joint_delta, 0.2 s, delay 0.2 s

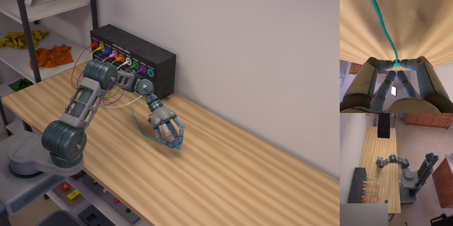R joints 65 -76 48 87 72 38 13, 518 -346 70, -11 -78 -61, 64 -53 56, 18, tips 0 -22 158, 26 0 158, 0 15 155, -15 0 155. Torso joints 570. Base. Camera -324 -940 1026, 63 48 -62, 64 -77 5

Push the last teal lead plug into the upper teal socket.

R505493544501468486554499t500500501i499500500m500500500r500500500 B500500500
